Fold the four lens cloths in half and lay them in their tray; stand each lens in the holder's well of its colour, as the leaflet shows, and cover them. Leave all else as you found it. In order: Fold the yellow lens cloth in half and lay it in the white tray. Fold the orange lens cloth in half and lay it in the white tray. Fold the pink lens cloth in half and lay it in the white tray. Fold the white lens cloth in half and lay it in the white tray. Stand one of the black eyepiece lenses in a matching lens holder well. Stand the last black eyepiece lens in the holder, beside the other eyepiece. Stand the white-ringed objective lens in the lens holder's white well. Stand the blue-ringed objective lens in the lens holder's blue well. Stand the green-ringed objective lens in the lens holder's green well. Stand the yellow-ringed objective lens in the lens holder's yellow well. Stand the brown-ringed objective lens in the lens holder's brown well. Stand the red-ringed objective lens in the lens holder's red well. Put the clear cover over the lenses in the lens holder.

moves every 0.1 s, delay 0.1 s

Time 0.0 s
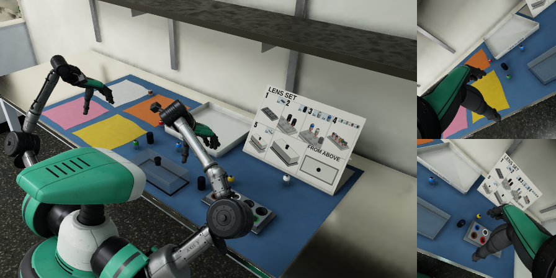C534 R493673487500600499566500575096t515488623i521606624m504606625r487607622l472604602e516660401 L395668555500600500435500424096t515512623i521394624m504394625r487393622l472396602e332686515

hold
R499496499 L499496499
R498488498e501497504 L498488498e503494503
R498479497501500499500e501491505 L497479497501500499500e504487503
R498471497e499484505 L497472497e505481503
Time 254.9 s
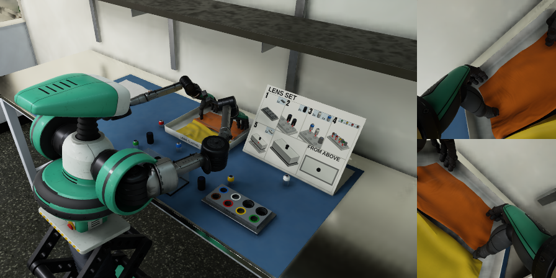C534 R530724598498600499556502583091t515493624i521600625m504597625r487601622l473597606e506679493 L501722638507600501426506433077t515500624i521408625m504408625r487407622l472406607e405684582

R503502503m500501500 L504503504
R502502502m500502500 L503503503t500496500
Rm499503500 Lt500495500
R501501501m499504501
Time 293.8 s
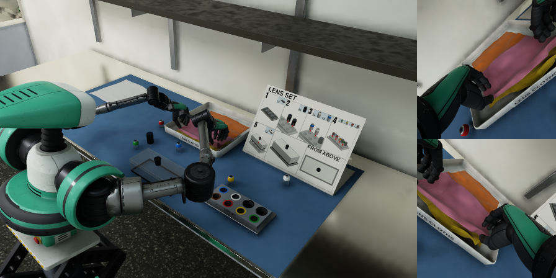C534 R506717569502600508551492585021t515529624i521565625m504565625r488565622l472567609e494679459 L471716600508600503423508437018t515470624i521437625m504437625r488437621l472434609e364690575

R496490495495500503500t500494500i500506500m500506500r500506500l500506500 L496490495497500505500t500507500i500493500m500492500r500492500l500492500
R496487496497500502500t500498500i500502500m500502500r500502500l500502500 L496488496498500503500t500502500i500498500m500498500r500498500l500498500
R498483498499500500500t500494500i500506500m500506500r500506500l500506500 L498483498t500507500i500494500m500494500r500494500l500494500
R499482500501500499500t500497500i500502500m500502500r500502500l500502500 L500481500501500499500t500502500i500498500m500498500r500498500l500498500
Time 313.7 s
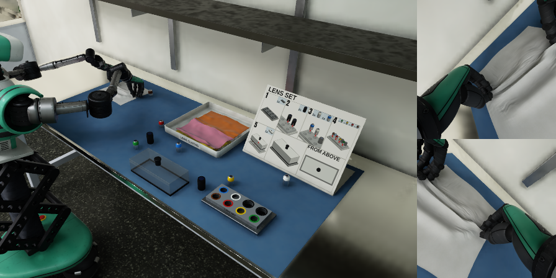C534 R398725692499600504551497586000t516538626i522552626m504551627r487547622l472549609e385682584 L364724726504600501423504437000t515463624i521448625m504447625r487452622l473450610e259692698

R500498500 L500499500t501494498m500502499r500501500
L500499500t501493498i500505498
L500499500
hold
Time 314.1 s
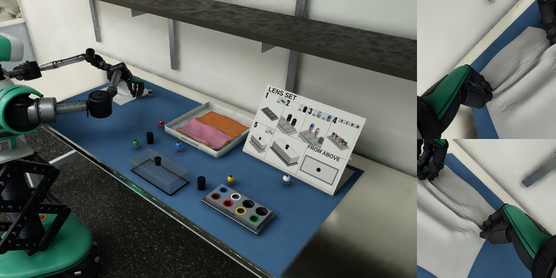C534 R398725692499600504551497586000t516538626i522552626m504551627r487547622l472549609e386681584 L364723727504600501423504437000t515462624i521448625m504448625r487453622l473450610e259692698

hold
R500499500
hold
Rt501520493i498490496m500493496 L500499500t501489496i499508497m500503498
Rt501523491i498488495 Lt501486495i499509497
Lt501485495m500503499
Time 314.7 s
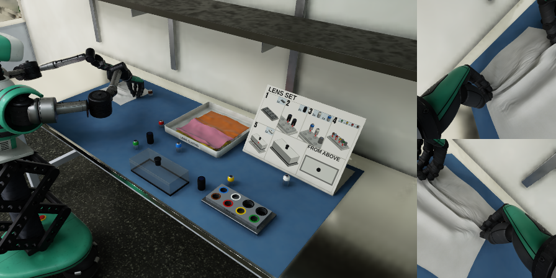C534 R398724693499600504551497586000t516539625i521552626m504551626r487547622l472549609e385681584 L364723727504600501423504437000t515462623i520448625m504448624r487453622l473450610e259692698

R500499500m501493497 Li500510496
L499499500m501504499
Li499511496
Lt501485494
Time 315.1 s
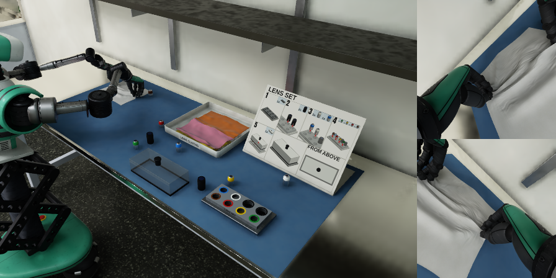C534 R398724693499600504551497586000t516539625i520552626m504551626r487547622l472549609e385681584 L364723727504600501423504437000t515461624i521449626m505449625r487453622l473450610e259692698

L500500499
Lm500504498
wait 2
R500497499 L500498500
R499495499 L500496500
R499492500 L499492499
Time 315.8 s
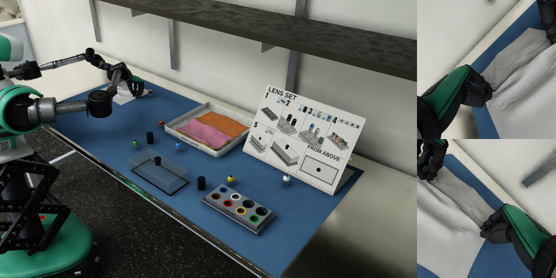C534 R398724692499600504551497586000t516539625i520552626m504551626r487547622l472549609e386681584 L364723727504600501423504437000t516457622i520451625m504449625r487453622l473450610e259692698

R499491500501500500500 L499490499t501489496
R500489500 L499489499
R500488499 L499489499500500499500
R500487499501500499500 L499488498
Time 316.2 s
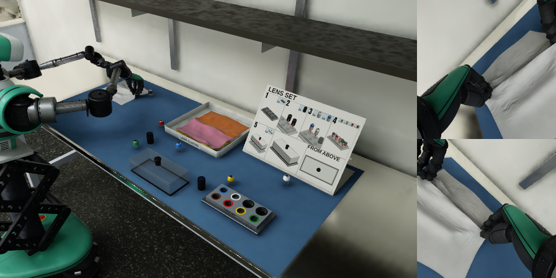C534 R398720692499600505551496586000t516539625i520552626m504551626r487547622l472549609e386680584 L363718726504600501423504437000t515457622i521449625m504449624r487453622l473450610e259691699

R499488500 L499488499
R499489500 L499489499501500500500
R499490500 L499490499
R500491500 L499491499
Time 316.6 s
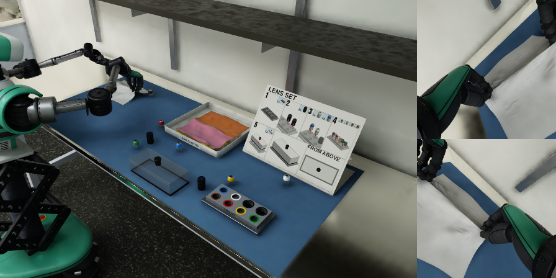C534 R398715692500600505551495586000t516539625i520552626m504551626r487547622l472549609e386678584 L363714726505600502423505437000t515457622i521449625m504449624r487453622l473450610e259689699

R500493500 L499493499
L500496499
hold
hold
